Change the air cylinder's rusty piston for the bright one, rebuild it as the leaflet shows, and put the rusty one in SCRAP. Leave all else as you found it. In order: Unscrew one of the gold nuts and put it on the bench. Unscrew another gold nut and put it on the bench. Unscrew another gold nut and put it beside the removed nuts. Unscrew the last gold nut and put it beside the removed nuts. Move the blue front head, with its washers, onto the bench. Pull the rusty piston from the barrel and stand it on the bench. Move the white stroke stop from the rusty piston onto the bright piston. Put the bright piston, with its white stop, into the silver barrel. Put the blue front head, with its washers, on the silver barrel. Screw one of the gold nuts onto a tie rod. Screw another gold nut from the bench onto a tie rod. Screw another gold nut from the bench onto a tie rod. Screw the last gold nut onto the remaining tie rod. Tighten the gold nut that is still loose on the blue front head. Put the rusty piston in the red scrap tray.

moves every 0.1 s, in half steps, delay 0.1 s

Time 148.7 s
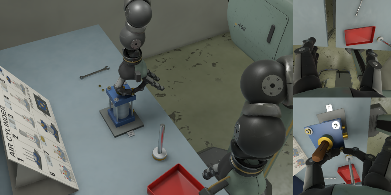C547 R493711457500600500593500537005t500486630i523602629m500509632r477600632e491610525 L548666333500600501452500588126t500576645i523426647m500426647r477426647e618585357

R500500502t500506496i500494505m500492494r500499501
R500500502500492500500t500509495m500488492r500496504
R500500502500454500500t500506497i500494505m500491495r500493505
R502500502498412502500t500504498i500494505m500494496r500493505
R502500502498394502500i500493505m500493496r500493505e508480491
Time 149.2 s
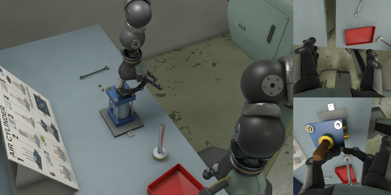C547 R493711457500600500586500551005t500487629i523597634m500510631r477595635e492609525 L548666333500600501452500588126t500576645i523426647m500426647r477426647e618585357

R502500502500392500500t500505497i500493505m500492495r500493504
R502500502500388500500i500494504m500491495r500494504
R504500503500392500500t500506496i500494504m500490494r500495503e508480489
R503500505500392500500t500507496m500489493r500495503
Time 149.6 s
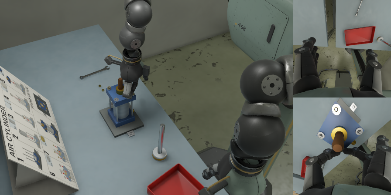C547 R493711457500600500521500598005t500487629i523589640m500510631r477587641e493605524 L548666333500600501452500588126t500576645i523426647m500426647r477426647e618585357

R503500505500398500500t500508495m500488492r500497501e501500496
R505500505500436500500r500498501
R505502505500478500500r500498501
Rr500497501
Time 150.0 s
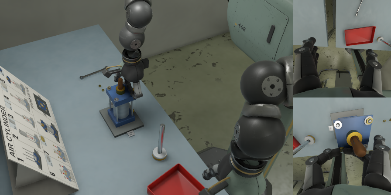C547 R493711457500600500454500589005t500487629i523585642m500510631r477582643e494603523 L548666333500600501452500588126t500576645i523426647m500426647r477426647e618585357

hold
R502498502500500500500
Rm500487492r500498501
hold
hold
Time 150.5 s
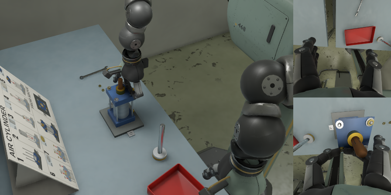C547 R493711457500600500452500588005t500487629i523585642m500510631r477579645e494603522 L548666333500600501452500588126t500576645i523426647m500426647r477426647e618585357

R503500505500504500500t500507496m500489493
R505500505500512500500t500503499m500495498
R505500505500544500500t500499500m500500501r500501500
R503502505500578500500m500501500
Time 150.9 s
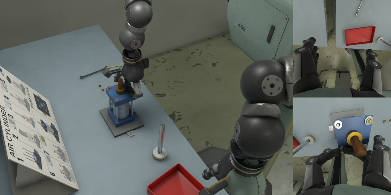C547 R493711457500600500460500591005t500487629i523585642m500510631r477578645e494603523 L548666333500600501452500588126t500576645i523426647m500426647r477426647e618585357

R502500502500594500500t500498500
R502498502500596500500m500502500e493516503
R500500502500594500500t500499500i500504497r500505497
R500500502500594500500t500501500i500510494m500501500r500512493
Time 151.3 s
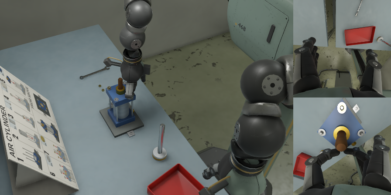C547 R493712457500600500528500596008t500486629i523585642m500511631r477579645e492607524 L548666333500600501452500588126t500576645i523426647m500426647r477426647e618585357

R502498502500596500500i500513490r500514492
R502498502500588500500i500511492r500513491e496512499
R502500502500554500500i500509493r500511492
R502498502r500509493
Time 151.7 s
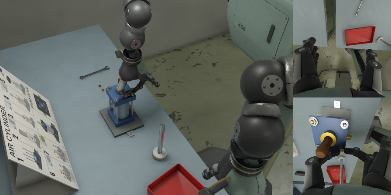C547 R493712457500600500581500558007t500486629i523598633m500512631r477594636e491611525 L548666333500600501452500588126t500576645i523426647m500426647r477426647e618585357

Ri500503497r500507495
R502498502500500500500
hold
Rt500502500m500498500
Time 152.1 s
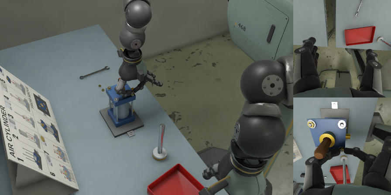C547 R493712457500600500583500555007t500487629i523602629m500512631r477601631e491611525 L548666333500600501452500588126t500576645i523426647m500426647r477426647e618585357

Rt500505500m500494500
hold
Rt500500499m500499499
Rt500503497i500498502m500494495r500501499
Ri500496503r500499501
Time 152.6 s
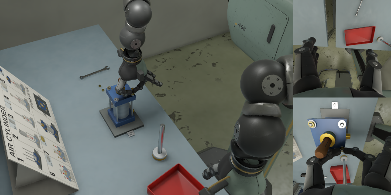C547 R493711457500600500583500555004t500488630i523602629m500510632r477601631e491610525 L548666333500600501452500588126t500576645i523426647m500426647r477426647e618585357

R502500502500492500500i500495504m500494497r500498502
R502500502500458500500t500504498i500494504m500493497r500497503
R502500502500420500500t500505497i500496504m500492496r500496503
R502500502500404500500i500496503r500496503
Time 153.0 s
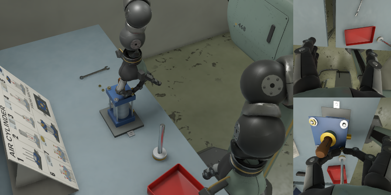C547 R493712457500600500575500567004t500488629i523597633m500510631r477599633e491610525 L548666333500600501452500588126t500576645i523426647m500426647r477426647e618585357

R502500502498402500500t500506496i500494504m500491495r500497502e508482491
R502500502498400500500t500507496i500494504m500490494
R504500503500400502500i500493504m500489494r500501500
R504500503500398502500t500508496i500493504r500501499
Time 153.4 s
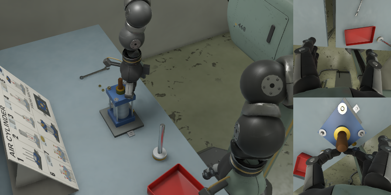C547 R493712457500600500510500600004t500488629i523591638m500510631r477590639e493606524 L548666333500600501452500588126t500576645i523426647m500426647r477426647e618585357

R504500503500406500500t500508495i500493504m500488493
R503500505500444500500i500494503m500487493r500497502
R503500505500480500500i500494503r500494503
hold
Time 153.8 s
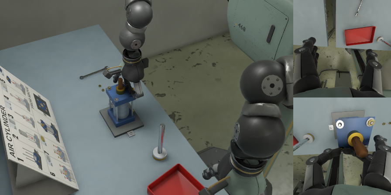C547 R493712457500600500449500586004t500488629i523583642m500510631r477591639e494603523 L548666333500600501452500588126t500576645i523426647m500426647r477426647e618585357

Ri500496502r500495503
Rt500506496i500498501m500490494r500497502
R503500505500504500500t500502499i500501500m500497499r500501500
R504500503500514500500t500499500i500502499m500501500r500502499e499502496
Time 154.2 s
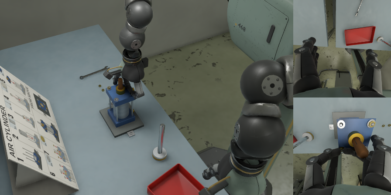C547 R493712457500600500447500585004t500488629i523579644m500509631r477584643e494603523 L548666333500600501452500588126t500576645i523426647m500426647r477426647e618585357

R504500503500550500500
R504500503500588500500t500498500m500501500r500501499
R502500502500606500500m500502500e491520504
R500498502500608500500
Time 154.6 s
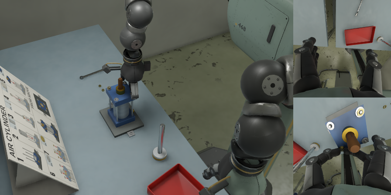C547 R493712457500600500492500600006t500487629i523581644m500511631r477586642e493605523 L548666333500600501452500588126t500576645i523426647m500426647r477426647e618585357

R500498502500608500500t500499500m500501500
R502498502500610500500i500506497r500505497e493520505
R502498502500608500500t500501500i500512493r500510493
R502500502500600500500i500514492r500512491
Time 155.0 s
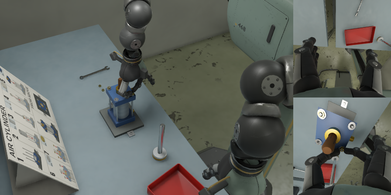C547 R493712457500600500568500573008t500486629i523584642m500512631r477588640e491609525 L548666333500600501452500588126t500576645i523426647m500426647r477426647e618585357

R502500502500564500500i500512492r500511492
Ri500510493r500507494
Ri500507494r500504497
Ri500505496r500501499
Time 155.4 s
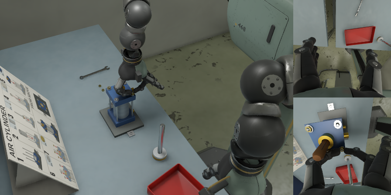C547 R493712457500600500590500543007t500487629i523599632m500512631r477601631e490612526 L548666333500600501452500588126t500576645i523426647m500426647r477426647e618585357

R502498502500500500500t500502500m500498500
Rt500505500m500495500r500502498
Rm500495500
Rt500501498m500497498
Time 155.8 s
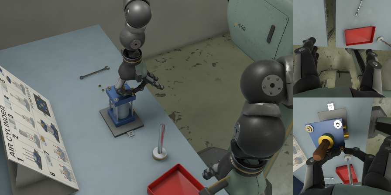C547 R493711457500600500591500543005t500488630i523602630m500511632r477601631e491612526 L548666333500600501452500588126t500576645i523426647m500426647r477426647e618585357

Rt500504496i500498501m500493495r500500499
Rt500507495i500495504m500488492r500497503
R502500502500492500500t500508495i500494505m500488492r500494505
R502500502500454500500i500494505m500487492r500494505e504488493
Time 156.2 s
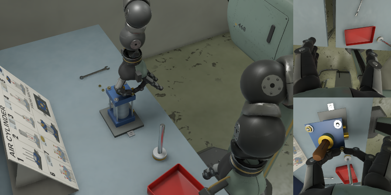C547 R493712457500600500590500543005t500488629i523599632m500511631r477597634e491612526 L548666333500600501452500588126t500576645i523426647m500426647r477426647e618585357

R502500502500412500500i500494505r500494504
R502500502500394502500i500493505r500495503
R502500502498390502500i500493505r500496503e508480491
R502500502498390500500r500494504
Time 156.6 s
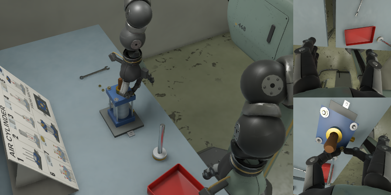C547 R493712457500600500546500589005t500488629i523591638m500511631r477590639e492609525 L548666333500600501452500588126t500576645i523426647m500426647r477426647e618585357

R502498502500390500500i500496502r500495503
R502498502500390500500i500498501r500499501
R502500502500398500500i500498501r500499500
R501500504500436502500i500496502e508484491
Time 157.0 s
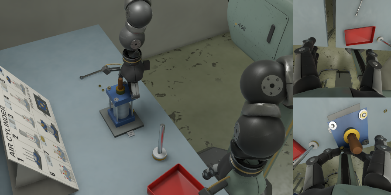C547 R493712457500600500465500594005t500488629i523586641m500511631r477586642e493605523 L548666333500600501452500588126t500576645i523426647m500426647r477426647e618585357

R501500504500478500500
Rr500497501
Ri500497501r500496502
Rt500506496m500490494
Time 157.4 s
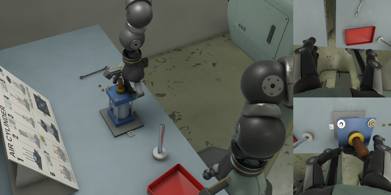C547 R493711457500600500448500585005t500488629i523582643m500511631r477582643e494602522 L548666333500600501452500588126t500576645i523426647m500426647r477426647e618585357

R502500502500502502500t500502499i500501500m500496499r500501500
R502500502500510502500t500499500m500501500r500503499
R502500502500544500500
R502500502500578500500t500498500r500501499
R502498502500594500500m500501500
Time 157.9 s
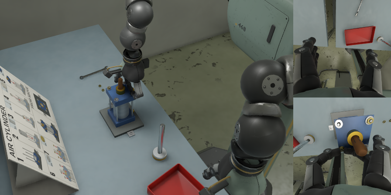C547 R493712457500600500461500592006t500487629i523583643m500511631r477584643e494603522 L548666333500600501452500588126t500576645i523426647m500426647r477426647e618585357

R502498502500596500500t500499500i500503498m500501500r500504498
R502498502500596500500i500509494r500511493e493516503
R500498502500598500500i500514490r500511492
R502498502500596500500i500514490
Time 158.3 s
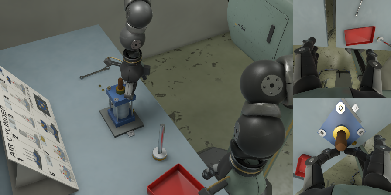C547 R493712457500600500532500595008t500486629i523586641m500512631r477589640e492608524 L548666333500600501452500588126t500576645i523426647m500426647r477426647e618585357

R502500502500588500500i500510492r500509493
R502500502500556500500i500506495r500507494
Rr500505496
Ri500502498
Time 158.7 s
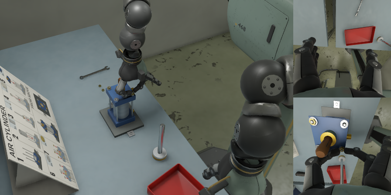C547 R493712457500600500580500560008t500486629i523600631m500512631r477600631e491611525 L548666333500600501452500588126t500576645i523426647m500426647r477426647e618585357

R502498502
Rt500502500i500501499m500498500
Rt500505500m500494500
hold
Rt500505499m500499499
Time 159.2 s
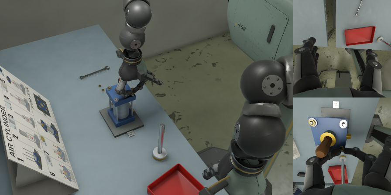C547 R493712457500600500581500559004t500488630i523602629m500510632r477602629e491611525 L548666333500600501452500588126t500576645i523426647m500426647r477426647e618585357

Rt500502497i500499501m500495496r500499501
Rt500503497i500497503m500493496r500497502
R502500502500494500500t500502497i500495504r500496503
R502500502500460500500i500494505m500493496r500495504e504488493
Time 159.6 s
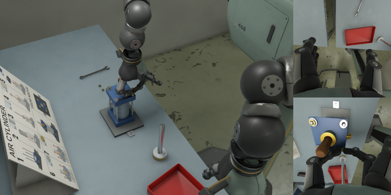C547 R493712457500600500580500560004t500488629i523601631m500510631r477600631e491611525 L548666333500600501452500588126t500576645i523426647m500426647r477426647e618585357

R502500502500422502500t500504497i500494505m500492496r500494505
R500498502498406502500t500505497i500494505r500494505
R500498502498404500500i500493505m500491495r500493505
R502498502500402500500e508480489
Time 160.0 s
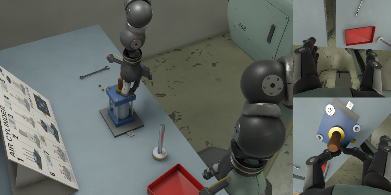C547 R493712457500600500535500594004t500488629i523594636m500510631r477594636e492608525 L548666333500600501452500588126t500576645i523426647m500426647r477426647e618585357

R502498502500402500500t500507496m500489494r500496503
R502498502500404500500i500495503r500495503
R502498502500410500500t500508495i500495503m500488493
R502498502500444500500i500494503
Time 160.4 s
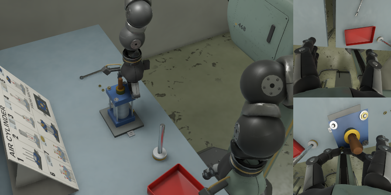C547 R493711457500600500463500593004t500488629i523588640m500510631r477588641e493604523 L548666333500600501452500588126t500576645i523426647m500426647r477426647e618585357

R502500502500480500500i500495503r500496502
Ri500495502r500496502
Ri500495502m500487493r500495502
Rt500506497i500498501m500490495r500497501
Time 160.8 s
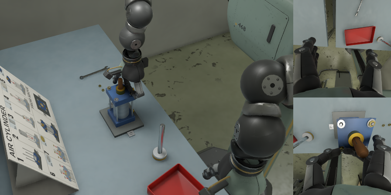C547 R493711457500600501448500585004t500488629i523581644m500510631r477583643e494603522 L548666333500600501452500588126t500576645i523426647m500426647r477426647e618585357

R502498502498504500500t500502499i500502499m500497499r500501500
R502500502498512500500t500499500i500503499m500501500r500504499
R502500502500548500500r500503499e498506498
R502500502502588500500t500498500
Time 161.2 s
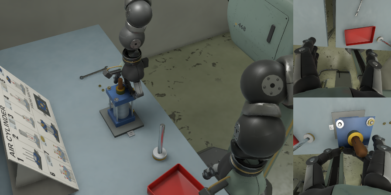C547 R493711457500600500456500590004t500488629i523582643m500510631r477584643e494604523 L548666333500600501452500588126t500576645i523426647m500426647r477426647e618585357

R502498502500606500500m500502500
R502498502500608500500
R502500502500610500500e492520500
R502500502500608500500i500510494r500509494
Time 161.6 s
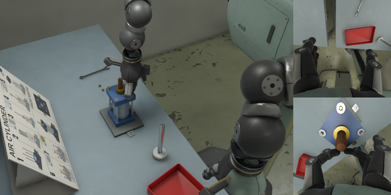C547 R493711457500600500532500595008t500486629i523583643m500512631r477584643e492608524 L548666333500600501452500588126t500576645i523426647m500426647r477426647e618585357

R502498502500610500500i500513492r500513491
R502498502500602500500i500513491r500514490e496514499
R500498502502564500500i500510492r500510492
R502498502500522500500i500508494r500506495
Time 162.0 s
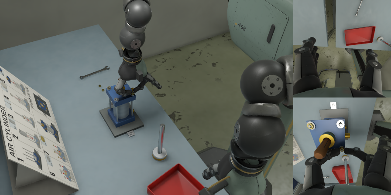C547 R493711457500600500589500546008t500486629i523595635m500512631r477597634e491611526 L548666333500600501452500588126t500576645i523426647m500426647r477426647e618585357

Rr500504497
hold
Rt500502500i500502499m500498500r500501499
Rt500505500m500495500
Rm500495500
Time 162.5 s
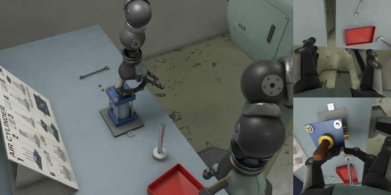C547 R493711457500600500591500542008t500486629i523602629m500512631r477602630e491611526 L548666333500600501452500588126t500576645i523426647m500426647r477426647e618585357

Rt500502500m500499500
Rt500502497m500494496r500499501
Rt500505495i500497502m500490493r500494505
R502500502500492500500t500507494i500494505m500487491
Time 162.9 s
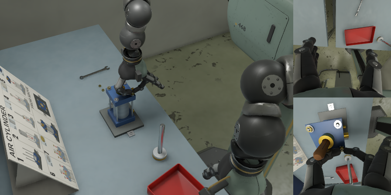C547 R493711457500600500591500542005t500488630i523601631m500511631r477602630e491611526 L548666333500600501452500588126t500576645i523426647m500426647r477426647e618585357

R500500502500454500500i500493506m500487492r500494505
R500500502500412500500t500508495i500494504r500494505
R502498502500392502500i500496503r500493505
R502500502500390502500i500496502r500493505e508480489
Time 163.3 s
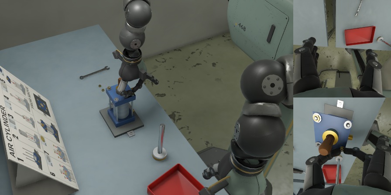C547 R493711457500600500563500578005t500488629i523591638m500510631r477594636e491610525 L548666333500600501452500588126t500576645i523426647m500426647r477426647e618585357

R502500502500392500500i500495503r500494504
R502500502500390500500r500494504
R502500502500392500500i500495503
R502500502500398500500e509480487
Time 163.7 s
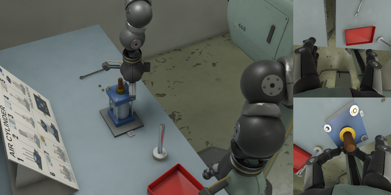C547 R493711457500600500485500599005t500488629i523587641m500510631r477587641e493606524 L548666333500600501452500588126t500576645i523426647m500426647r477426647e618585357

R502500502500436500500
R504500503500478500500
hold
hold
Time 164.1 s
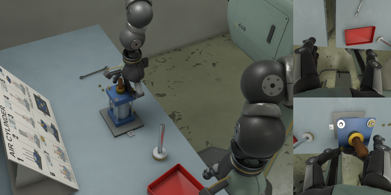C547 R493711457500600500448500585005t500488629i523584643m500510631r477585642e494603522 L548666333500600501452500588126t500576645i523426647m500426647r477426647e618585357

R504500503500504500500t500506496i500499500m500490494
R504500503500512500500t500502499m500496498
R502500502500544500500t500499500i500501500m500501500
R502500502500578500500
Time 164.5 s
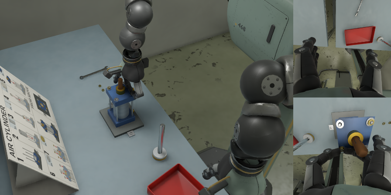C547 R493711457500600500455500589005t500488629i523582643m500511631r477585643e494603522 L548666333500600501452500588126t500576645i523426647m500426647r477426647e618585357

R502500502500596500500t500498500
R502498502500598500500t500499500m500501500e493516503
R500498502500596500500i500506496m500501500r500507495
R502498502500596500500i500510493r500509494
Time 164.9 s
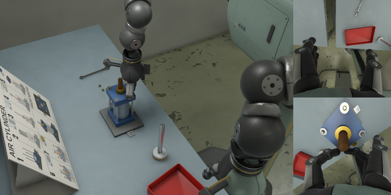C547 R493711457500600500524500597007t500486629i523584643m500512631r477585642e492607524 L548666333500600501452500588126t500576645i523426647m500426647r477426647e618585357

R502500502500598500500r500513491
R502498502500592500500i500509494r500511492e496514499
R502498502500556500500i500509493r500508493
R500498502500518502500i500507494
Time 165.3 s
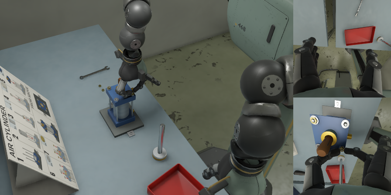C547 R493711457500600500580500560008t500486629i523596635m500512631r477599633e491611525 L548666333500600501452500588126t500576645i523426647m500426647r477426647e618585357

Rr500503497
R502500502500500500500i500504497r500502498
Rt500502500m500498500r500505496
Rt500505500m500495500
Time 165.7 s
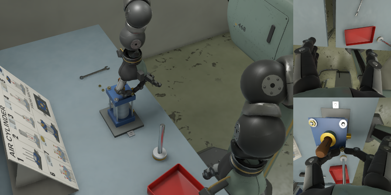C547 R493712457500600500582500557008t500486629i523601631m500512631r477598633e491611525 L548666333500600501452500588126t500576645i523426647m500426647r477426647e618585357

R502498502m500495500
Rt500504500m500500499
Rt500502498i500499501m500495496r500501499
Rt500502497i500495504m500493496r500499501
R502500502500494500500t500503497i500494505r500497502
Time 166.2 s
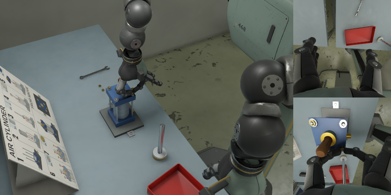C547 R493711457500600500582500557004t500489630i523602629m500511631r477601630e491611525 L548666333500600501452500588126t500576645i523426647m500426647r477426647e618585357

R502500502500458500500i500494505m500492497r500497503
R502500502500420500500t500504497i500494505m500492496r500496503
R502500502500406500500t500505497i500494505m500491496r500494505
R502500502500402500500e506482491
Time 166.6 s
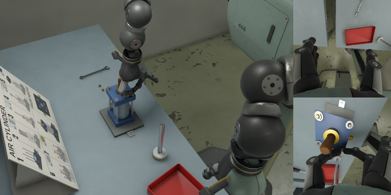C547 R493711457500600500560500580004t500488629i523596635m500510631r477598633e491610525 L548666333500600501452500588126t500576645i523426647m500426647r477426647e618585357

R502500502498400500500t500506496i500498501m500490495r500495504
R502500502498402500500t500507496m500489494r500498501
R502500502500402500500r500498501e509480487
R502500502500408502500t500508495i500501499m500488493
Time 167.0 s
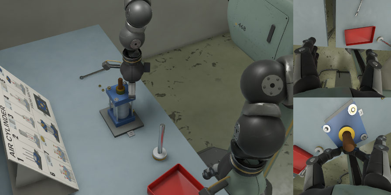C547 R493711457500600500489500599004t500488629i523589640m500510631r477592638e493606524 L548666333500600501452500588126t500576645i523426647m500426647r477426647e618585357

R502500502500444502500i500502499r500501500
R502500502500482500500
hold
Ri500501499r500499500
